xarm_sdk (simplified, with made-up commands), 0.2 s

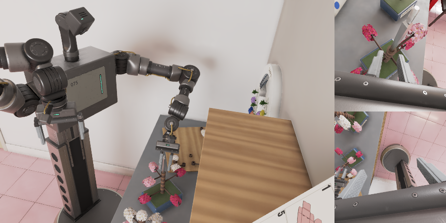R 363 -284 540, 0 0 -100, -60 -80 0, 110. L 510 98 198, 30 -60 -74, -90 -44 0, 31. Base. Camera 1014 -626 1086, -48 69 -54, 80 60 5
right.set_servo_cartesian([363.1, -283.7, 539.7, 180.0, 0.0, -37.2])
right.set_gripper_position(850)
left.set_servo_cartesian([509.5, 98.2, 197.7, 179.9, -42.0, -63.6])
left.set_gripper_position(236)
base.move(0.0, 0.0, 0.0)

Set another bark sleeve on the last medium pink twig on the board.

right.set_servo_cartesian([362.4, -282.5, 540.2, 180.0, 0.0, -37.2])
left.set_servo_cartesian([499.1, 147.9, 193.6, 179.9, -42.0, -59.6])
base.move(0.2, 0.0, 0.0)
